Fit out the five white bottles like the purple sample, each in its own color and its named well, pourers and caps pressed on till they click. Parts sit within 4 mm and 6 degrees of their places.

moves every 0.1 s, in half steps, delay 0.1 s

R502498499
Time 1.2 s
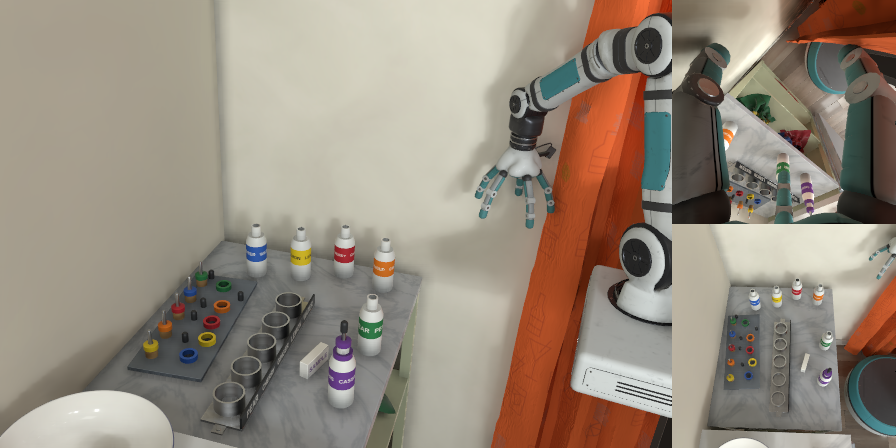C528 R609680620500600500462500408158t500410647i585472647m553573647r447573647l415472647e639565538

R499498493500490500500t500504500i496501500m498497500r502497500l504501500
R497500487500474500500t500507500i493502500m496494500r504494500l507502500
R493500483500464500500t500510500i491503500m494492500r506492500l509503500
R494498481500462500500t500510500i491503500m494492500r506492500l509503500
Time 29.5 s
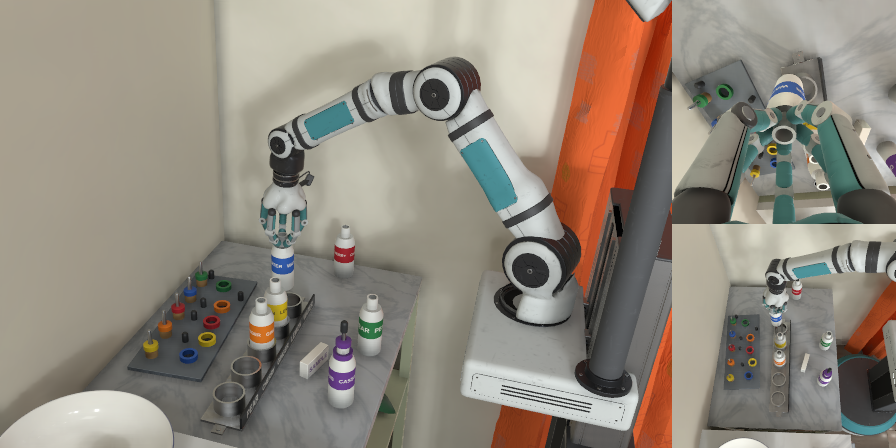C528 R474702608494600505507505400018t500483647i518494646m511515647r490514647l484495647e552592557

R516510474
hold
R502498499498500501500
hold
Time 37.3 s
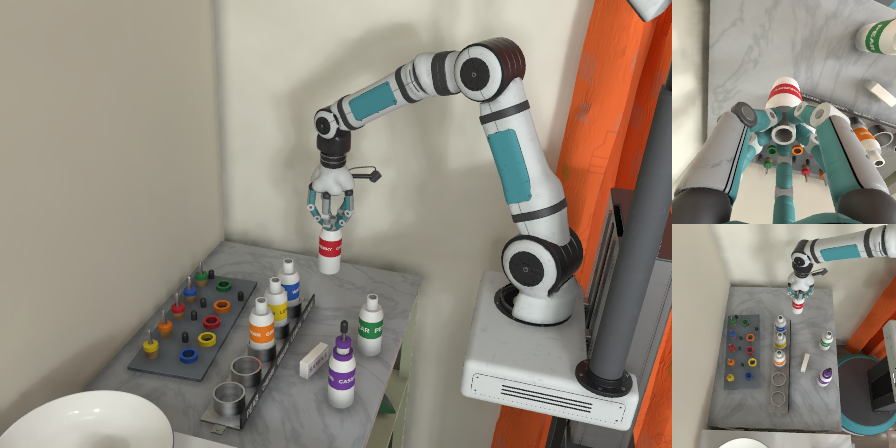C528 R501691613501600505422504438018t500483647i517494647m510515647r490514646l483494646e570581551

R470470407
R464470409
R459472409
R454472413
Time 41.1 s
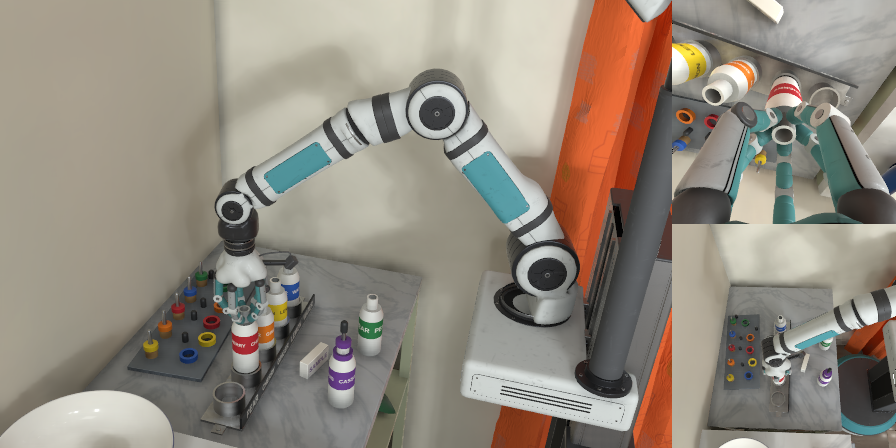C528 R459707541503600502422503438018t500483647i517495647m510514647r490514646l483494646e544591531

R503524501
R503526501
R501526502
R502520503t501514492m490480487
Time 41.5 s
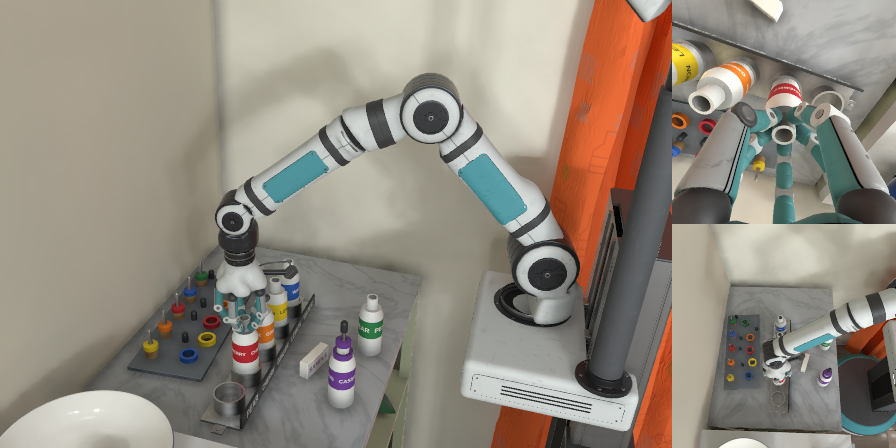C528 R459713540503600502422503438018t500483647i517495647m510514647r490514646l483494646e542593532

R504512502
R503504501
R503500501
hold
hold
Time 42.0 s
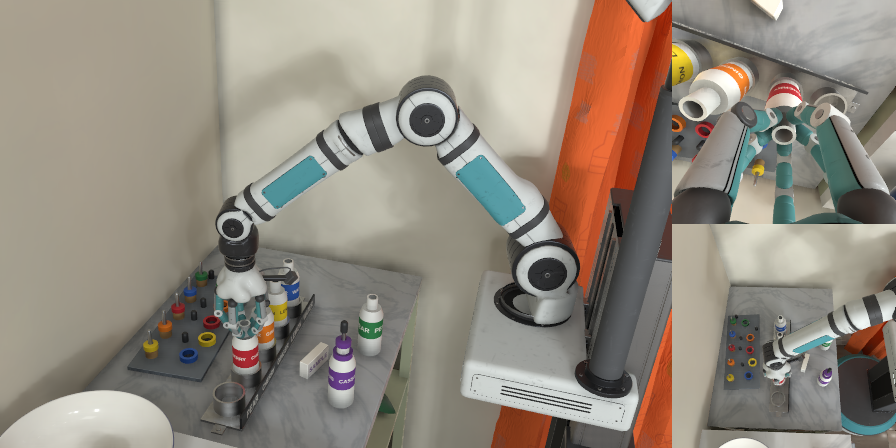C528 R459716541503600502422503438018t500483647i517495647m510514647r490514646l483494646e541594532

Rt500507497i490504495m495490494r505493496l508503496
R503498501t500501500i499500500m500499500r500499500l501500500
Rt500499500i501500500m500501500r500501500l499500500
R503498501r500501500
R501496502t500499499i500500499m500500499r500501499l499500499
R501492502i501500499m501500499r499501499
R504474502t500495499i504499499m503504499r497504499l496498499
R508454504t500492499i508497499m507508499r495506500l492497500
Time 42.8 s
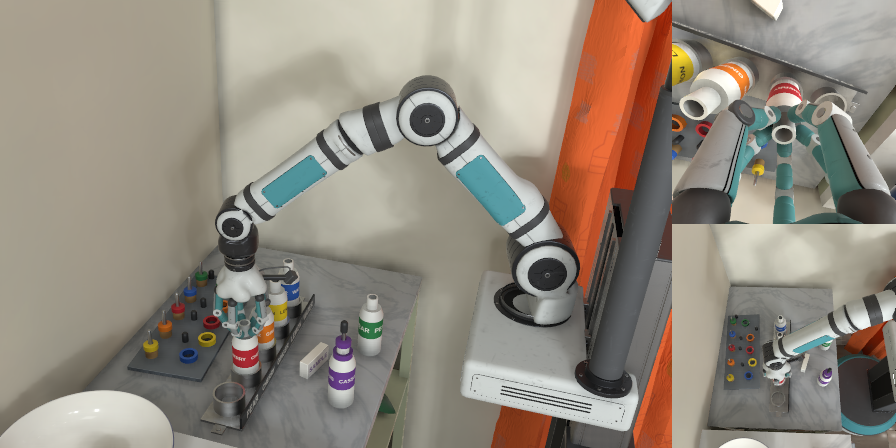C528 R459715540503600502422503438023t500480647i519494647m511516647r489516646l481494646e541594532

R529448514500492500500t500490500i510497500m507509500r493508501l489496501
R552452522500482500500i507497501m505506500r495506501l492498501
R568468531498472501500l496499500
R574486534498468501500m501500500l499500500
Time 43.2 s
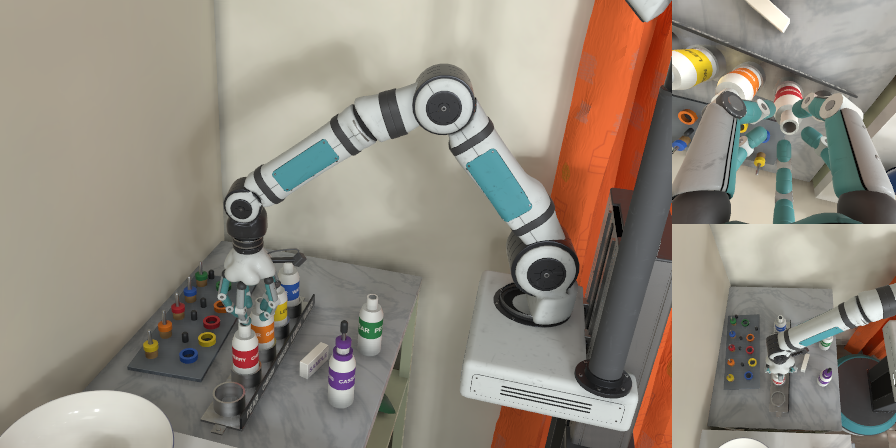C528 R465705543502600502426503433042t500471646i528491646m517524647r483523647l472491646e549588532

R575496535499466498500
R575498535499466498500
R577500534500466500500
R577500534500466500500
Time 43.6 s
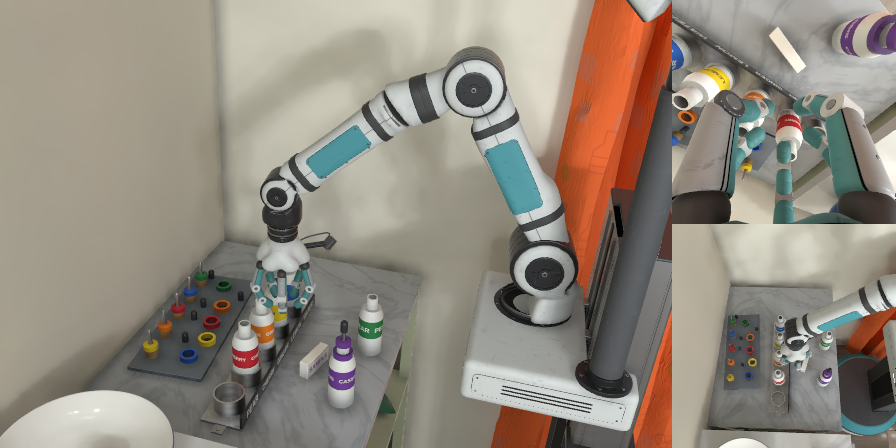C528 R481704550502600501445502416045t500470647i529490647m518525647r482525647l471491646e561581534

R577500534500466500500
R575500535500468500500
R575500535500468500500
R577500534499466498500
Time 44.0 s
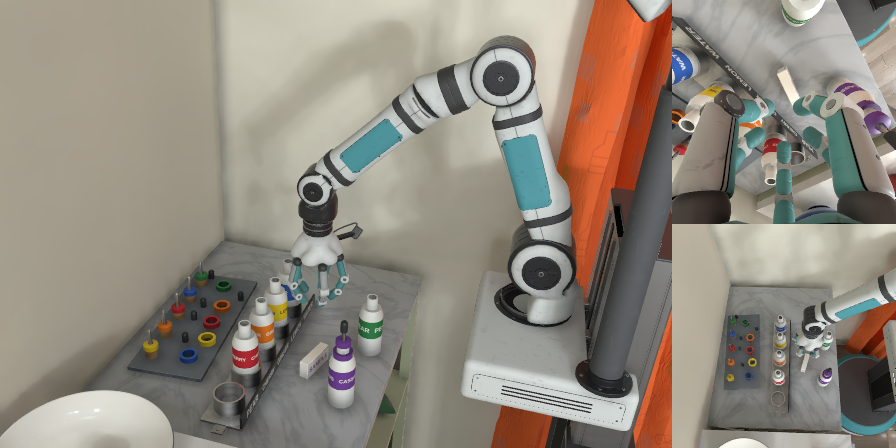C528 R497704558500600501468501405045t500470647i529490647m518525647r482525647l471491646e572577534

R576500533499466498500
R574500534500466500500
R574502534500468500500
R573504532500472500500
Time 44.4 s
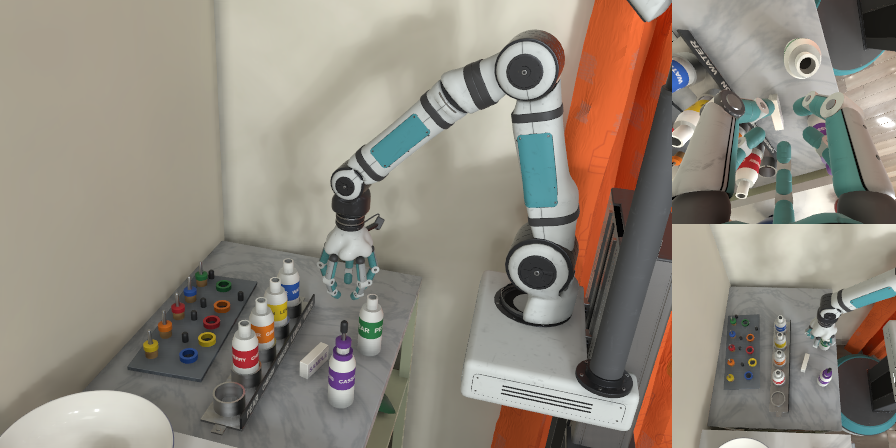C528 R513705565500600500494500400045t500470647i529490647m518525647r482525647l471491646e583574534

R556508525500484500500
R535512515
R516510509
hold
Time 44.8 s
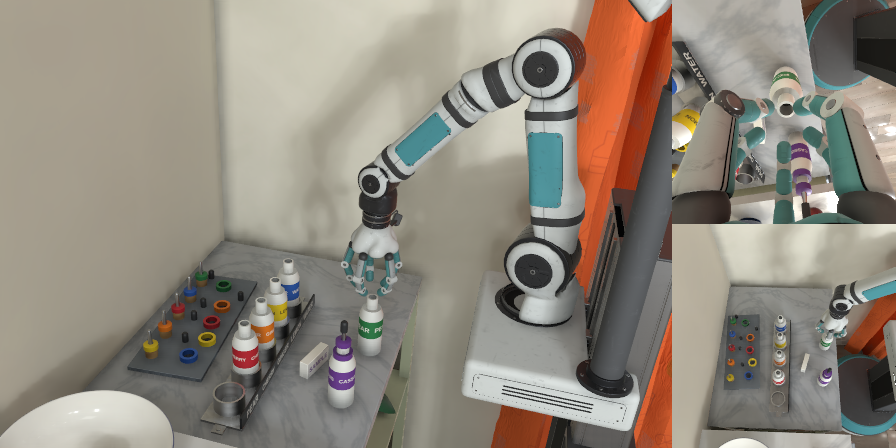C528 R525706570499600500507500400045t500470647i529490647m518525647r482525647l471491646e588573533

hold
hold
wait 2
R502500499
hold
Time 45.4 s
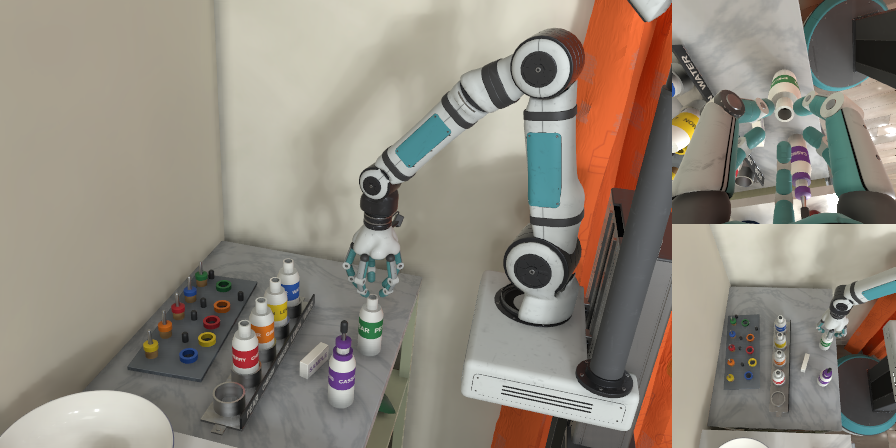C528 R526707571500600500507500400045t500470647i529490647m518525647r482525647l471491646e588573533

hold
hold
R501516502t500503500i496502500m498497500r502497500l503501500
R501532502t500505500i494502500m497496500r503496500l504501500
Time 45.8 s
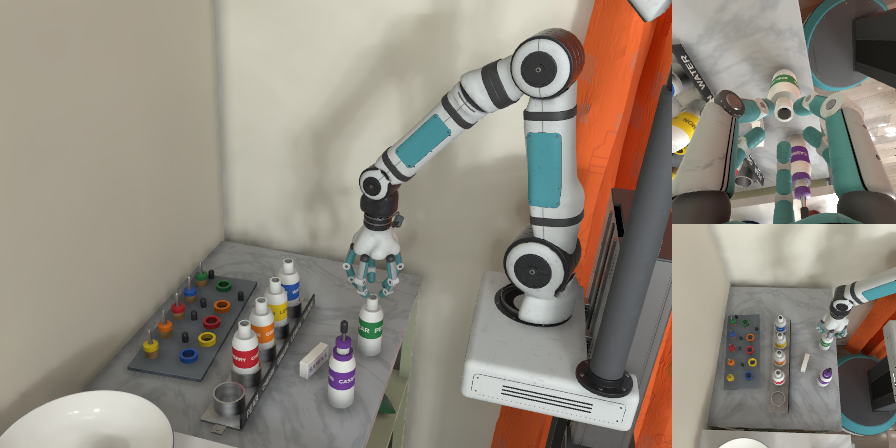C528 R526707570500600500507500400045t500470647i529490647m518525647r482525647l471491646e588573533

R501538502t500505500m497496500r503496500l504501500
R501534502t500505500i494502500m497496500r503495500l504501500
R503526501t500505500i494502500m497496500r503495500l504501500
R503516501t500505500i494502500m497496500r503495500l504502500
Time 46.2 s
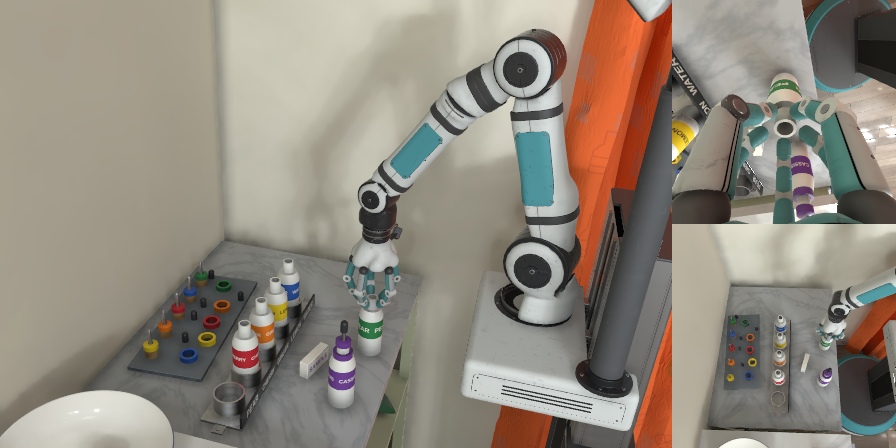C528 R526716571500600500507500400033t500476647i522493647m515520647r485520647l475492646e582574537

R503508501t500505500i494502499m497496500r504495500l504502500
Rt500505500i494502499m497496500r504495500l505502500
Rt500505500i494502500m496496500r504495500l505501500
Rt500500499i499500500m496496500r501499499l505501500
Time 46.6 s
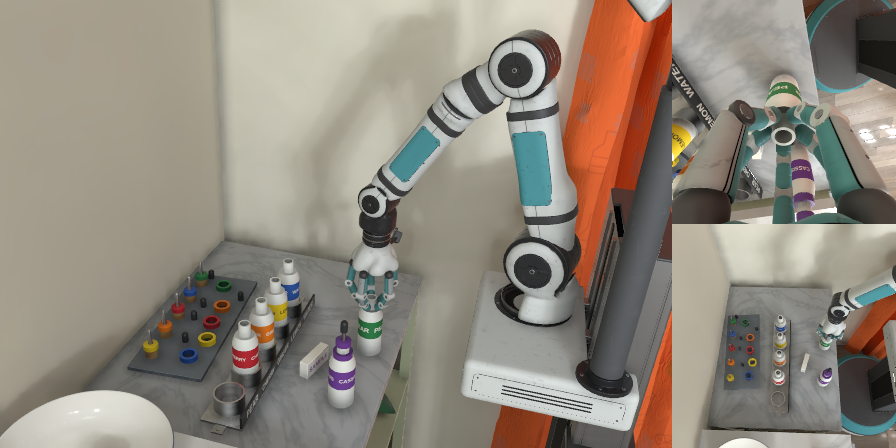C528 R526717571500600500507500400022t500481647i517494647m512516647r488516648l480494647e580575538

Rt500499499m499499499l503501500
Rt500507497i491503495m495494496r507491495l507502497
Rt500512495i484506491m492489492r511486491l513504492
Rt500515493i479507487m488484489r514482488l518506489
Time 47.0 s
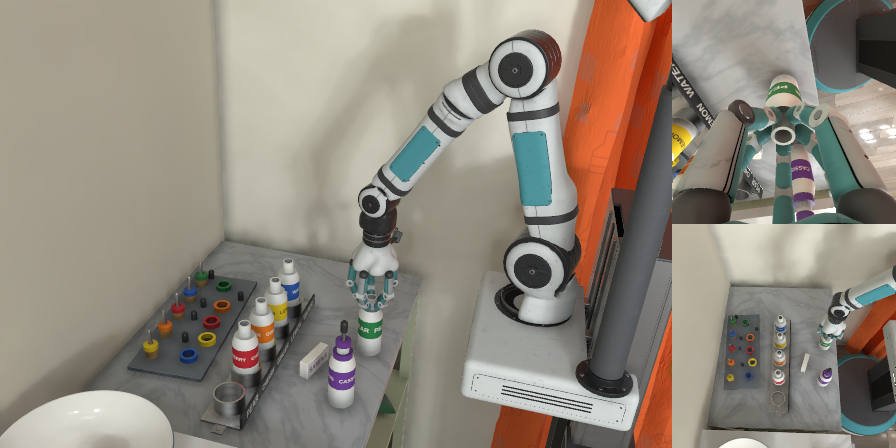C528 R526717571500600500507500400020t500482647i516494647m511514647r489515648l482494647e580575538

R503494501
R501474502
R499450498
R489434484
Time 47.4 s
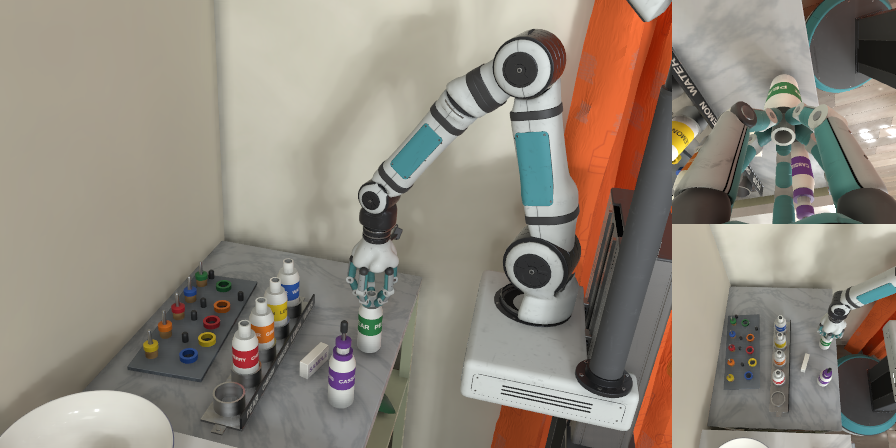C528 R526714571500600500507500400019t500483647i515495647m511513647r489515647l482495646e582574537

R473432465
R454454444
R442480426
R434494419
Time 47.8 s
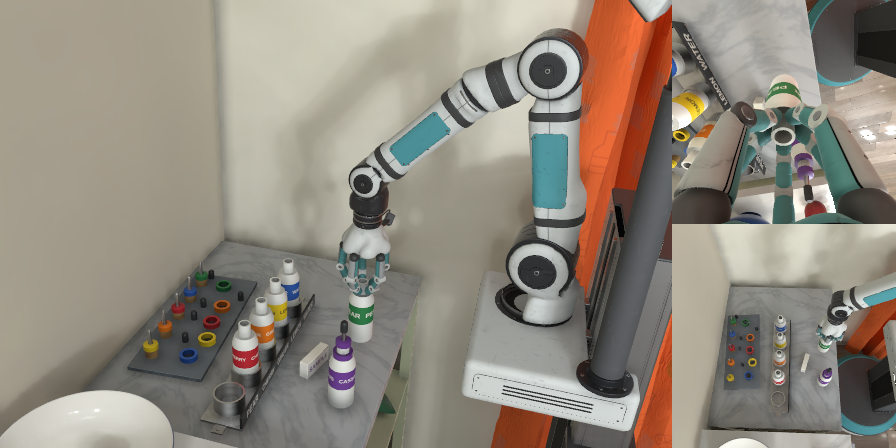C528 R518702561500600501507501400018t500483647i515495647m511513647r489515647l482495646e589573531

R432498418i481507488m488486489l518504489
R428498424
R424498429
R420500434
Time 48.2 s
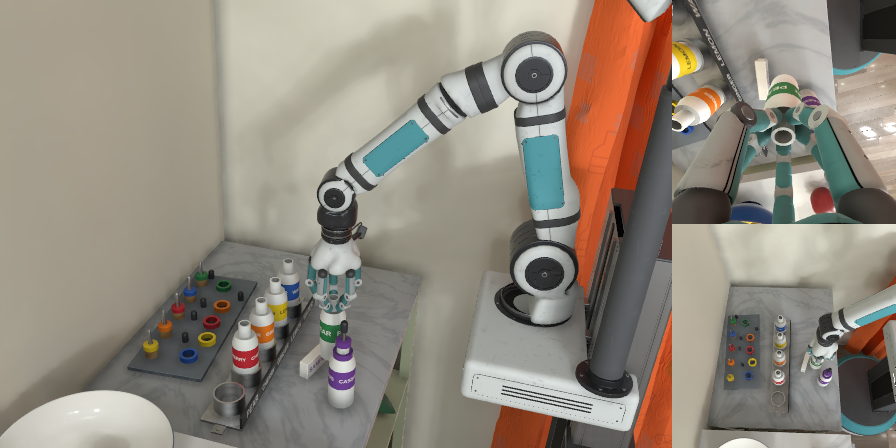C528 R502701543500600501507501400018t500483647i515495647m510513646r489514647l483495646e581574530

R414500438
R409498446
R408498454
R405498461
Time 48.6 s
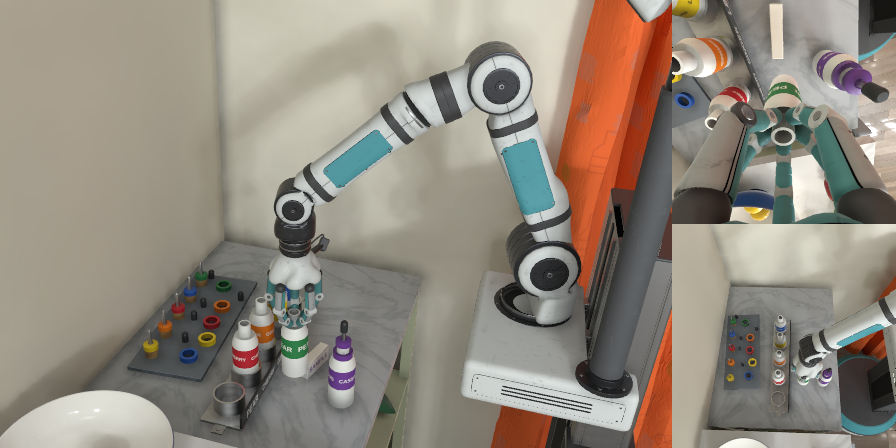C528 R483702530500600501507501400018t500483647i515495647m510513646r489514647l483495646e567578528

R403498465
R404498467
R412502468
R435506477
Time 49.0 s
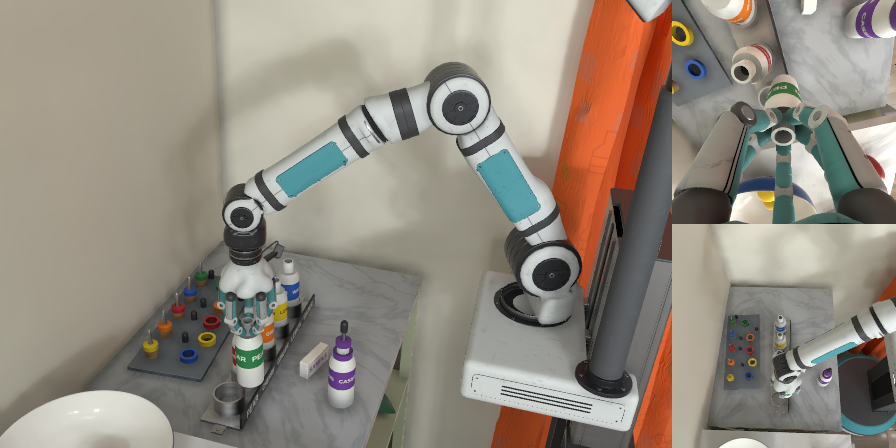C528 R461702522501600501507501400018t500483647i515495647m510513646r489514647l483495646e551586525

R459508487
R482504495
hold
hold
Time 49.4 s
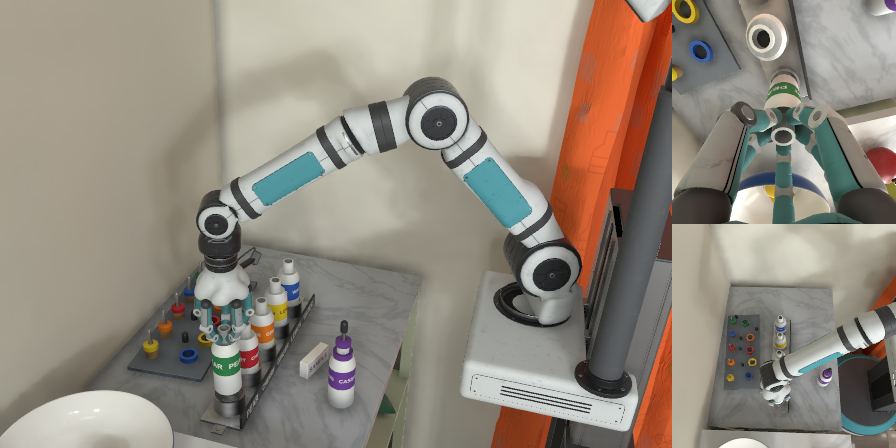C528 R453703519500600500507500400018t500483647i515495647m510513646r489514647l483495646e543592524

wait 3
R504498502
hold
Rm488487489r513483488l518503489
hold
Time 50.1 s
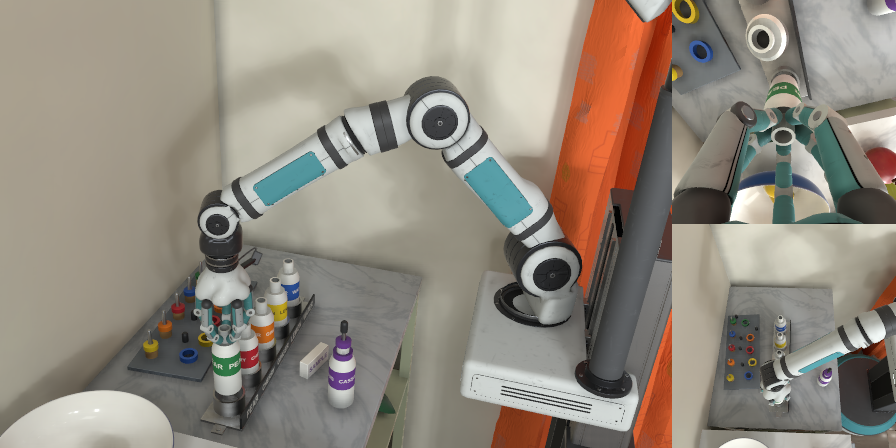C528 R453703519500600500507500400018t500483647i515495647m510513646r489514647l483495646e543592524

hold
R505504504498500501500
R508512504
R505512504499500503500
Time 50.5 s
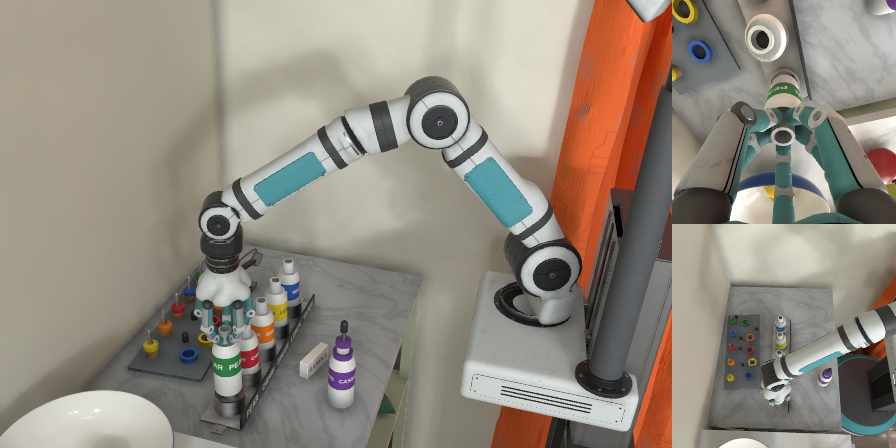C528 R453705519500600500507500400018t500483647i515495647m510514646r489514647l483494646e543592524

R502510503
R504512502
R503518501
R503522501
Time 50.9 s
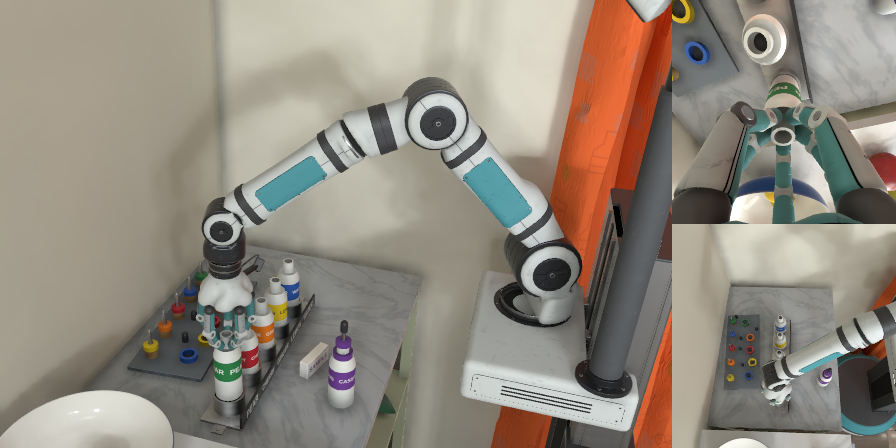C528 R453708520499600500507500400018t500483647i515495647m510514646r489514647l483494646e542593524

R503526501
R504526502
R503522501
R501514502
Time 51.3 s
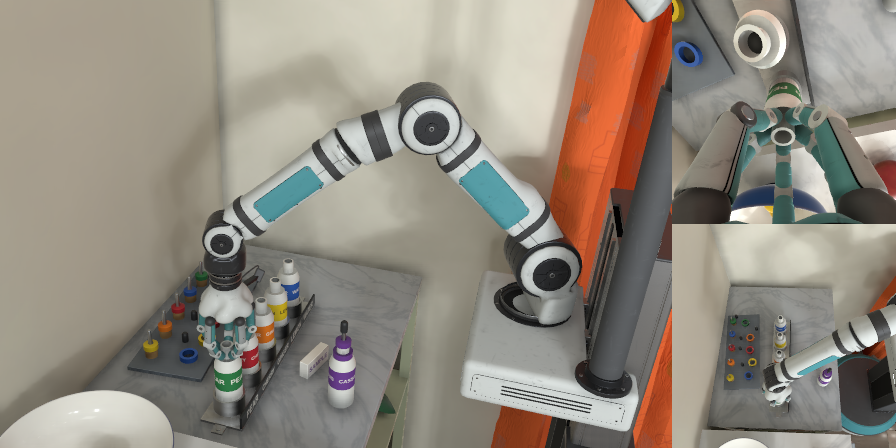C528 R453714520499600500507500400018t500483647i515495647m510514646r489514647l483494646e540595524

R503508501
hold
hold
hold
R502498503t500510495i485505492m491490493r510487492l514503492
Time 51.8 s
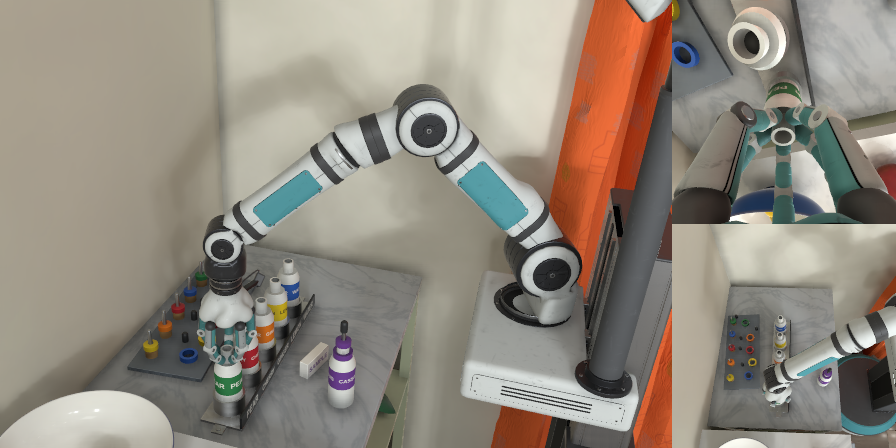C528 R453716519499600500507500400018t500483647i515495647m510514646r489514647l483494646e539596524

Rt500503499i495502498m497497498r504496498l505501498
Rt500499500i501500500m500501500r500501500l499500500
R503496501
Rt500499499m500500499r500500499
R501492502i500500499m500500499r500500499l500499499
R501472502t500497499i503499499m502502499r498502499l498499499
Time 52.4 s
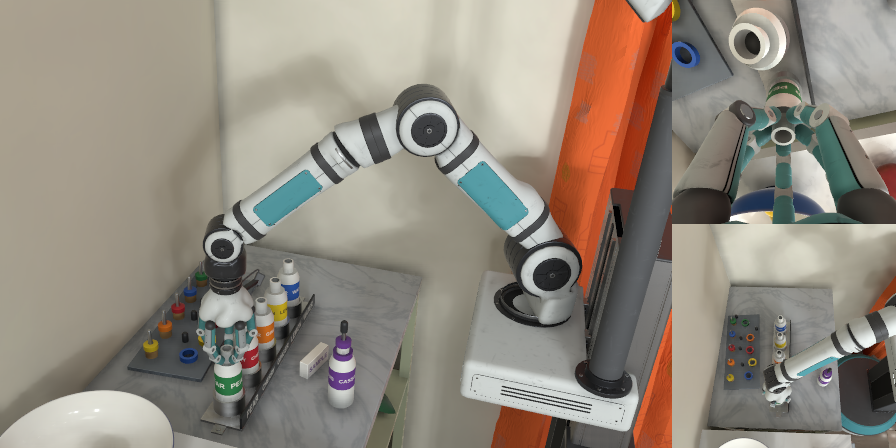C528 R453716519499600500507500400023t500481647i517494647m511515647r488516648l480494647e539596524

R502450506t500493500i508497499m504506500r496506499l493497500
R493440529500504500500t500490500i511496499m506508500r495508499l490497500
R481448557499508498500t500489501i512496501m507509501r494509500l489496501
R470478579499512498500t500490500i511497500m507510500r494509500l489496500
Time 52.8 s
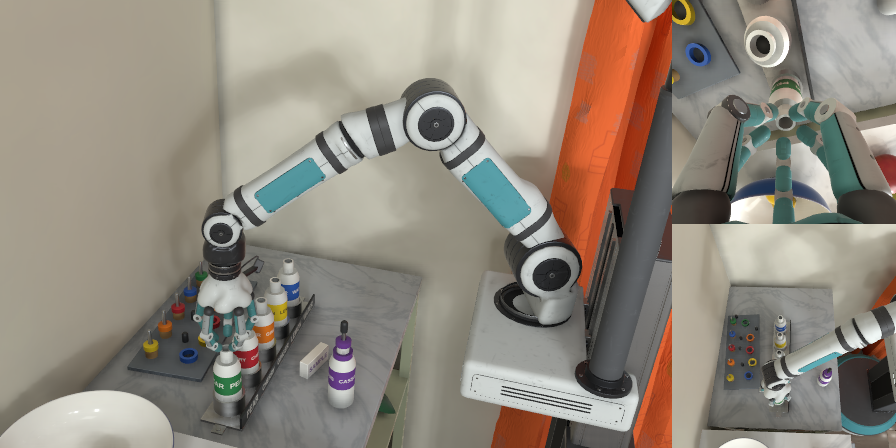C528 R453707522498600500506500400034t500474646i523492646m515520646r485520647l475492646e542593525

R465510590500516500500t500490500i510497500m507509500r494509500l489497500
R463526594502516499500i507498500m504506500r496506500l493498500
R465528594502516499500l497499500
R467530593500516500500
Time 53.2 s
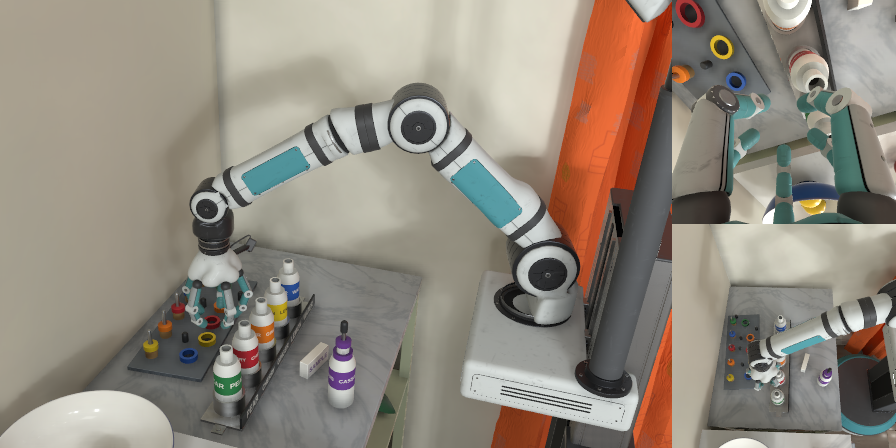C528 R445707541500600500495500400059t500462646i535489646m522530646r478530647l463488646e536599532

R466532592501516502500
R467542586501514502500
R470556576500512500500
R479572558500508500500
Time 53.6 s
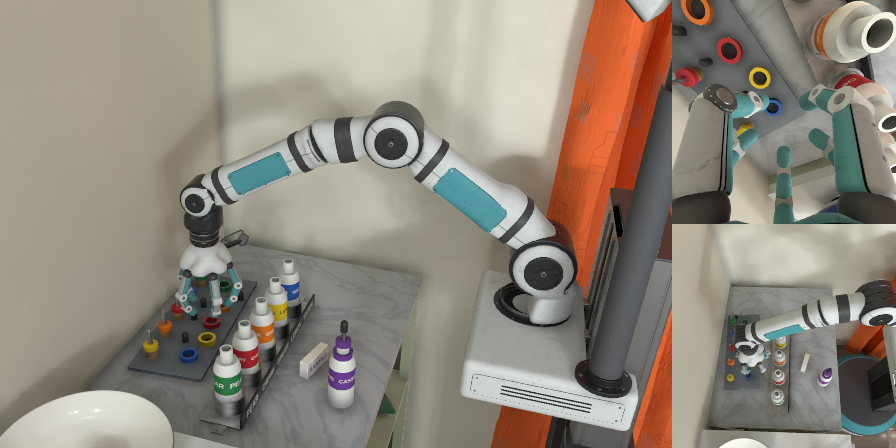C528 R437715560500600500483500401061t500461646i537488647m522531646r477531647l463488646e528610541

R488580540501504502500
R495566521
R500546507
R503522501
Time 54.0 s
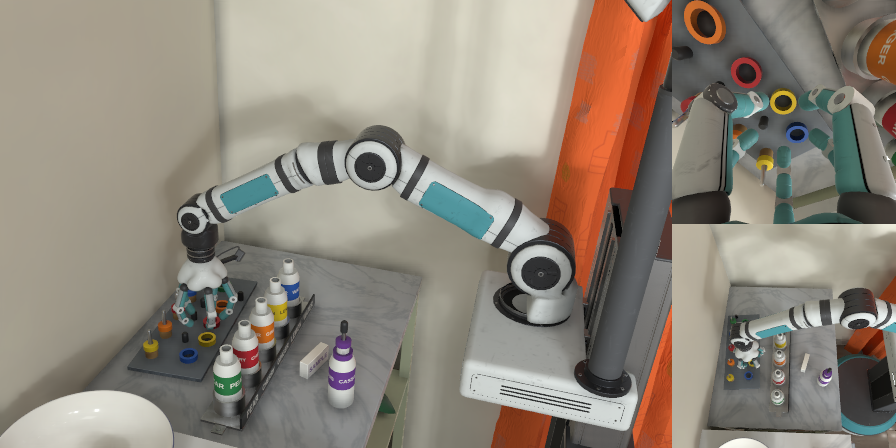C528 R433731570501600500479500402061t500461646i537488647m522531646r477531647l463488646e522623547

R503506501
hold
R503498501
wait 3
R502496499
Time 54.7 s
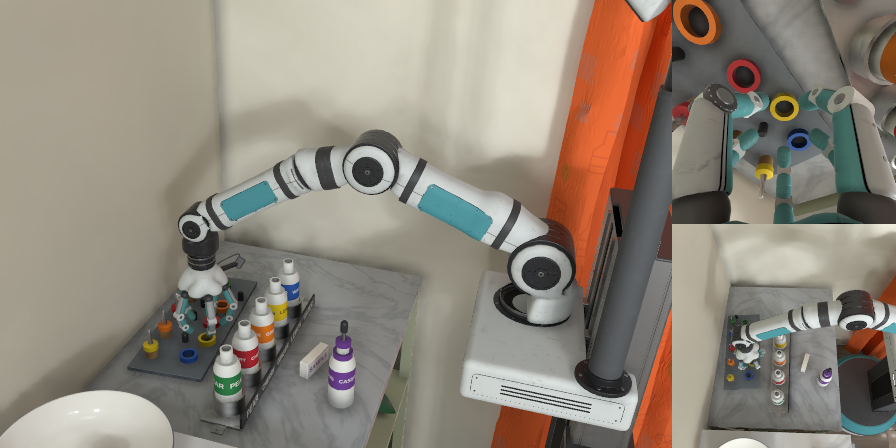C528 R433734570500600500479500402061t500461646i537488647m522531646r477531647l463488646e521625547

hold
hold
hold
R504516502t500503500i497501500m498498500r502497500l503501500
R504536502t500505500i495501500m497497500r503496500l504502500
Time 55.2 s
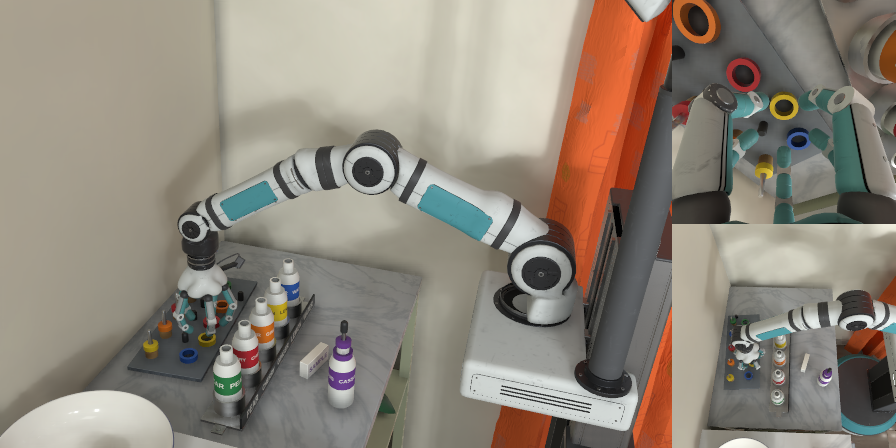C528 R433734570500600500479500402061t500461646i537488647m522531646r477531647l463488646e521625547

R502544503r503496500
R501538502t500505500i495502500m498496500r503496500l504501500
R503528501t500505500i495502500m498496500r503496500l504501500
R503518501t500505500i495502500m498496500r503496500l504501500
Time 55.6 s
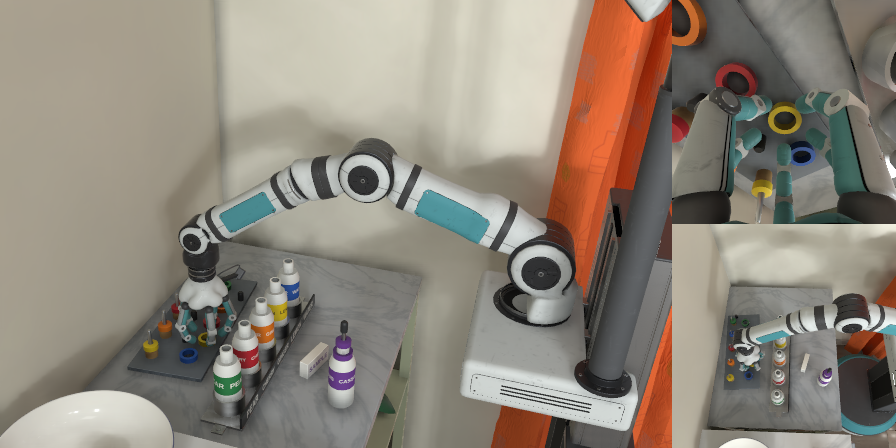C528 R433743570500600500479500402051t500466646i532489647m520528646r480527647l467489646e519630547

R503508501t500505500i495502500m497497500r503496500l504501500
Rt500505500i495502500m497497500r503496500l504501500
Rt500505500i495502500m497497500r503496500l504501500
Rt500505500i495501500m498496500r503496500l504502500
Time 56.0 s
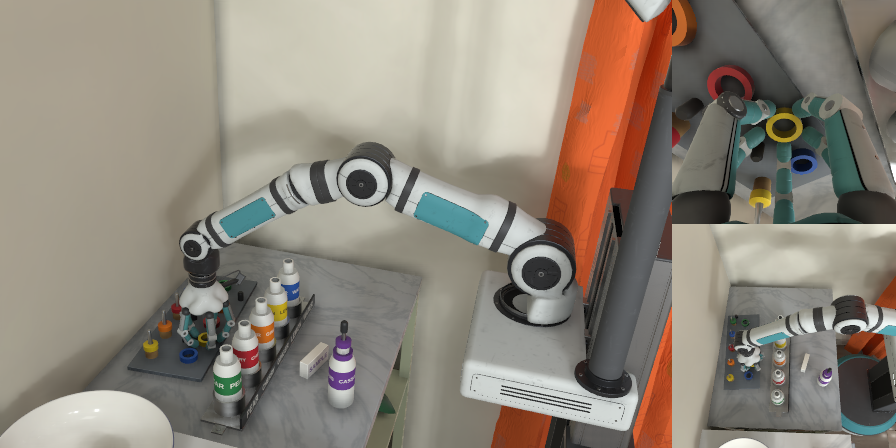C528 R433745570500600500479500402040t500473646i526492647m517524646r483523647l471490646e518631548

Rt500499500i499500500m498496500r500499500l504502500
Rm501500500r500500499l504502500
Rt500499499i500500499l505501500
Rt500505498i495502498m497496498r504495498l503501498
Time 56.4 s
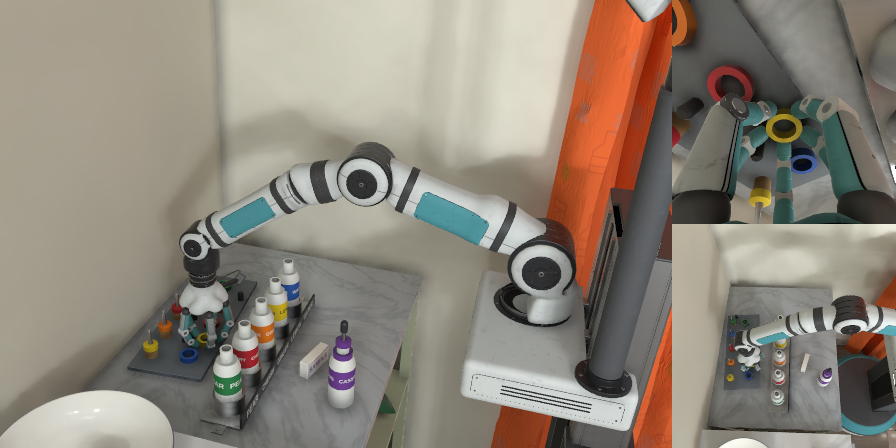C528 R433745570500600500479500402038t500473647i525492647m516522647r484522647l475492647e519631548

Rt500509497i489503496m493491496r507490496l508503496
Rt500512496i483505493m490486493r510486493l513504493
Rt500511495i483505492m490487493r510486492l514504493
hold
Rr511487492
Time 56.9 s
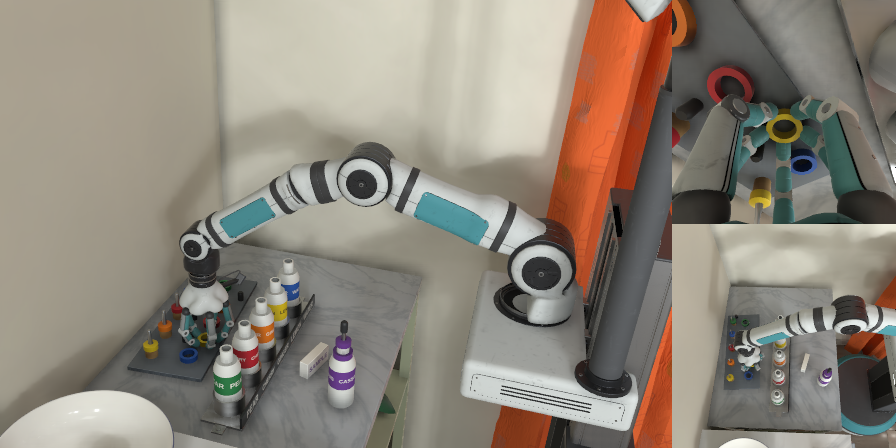C528 R433745570500600500479500402034t500475646i524493647m515520646r484520646l477492646e518631548

hold
Rl513505493
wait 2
R503476501
R504448502
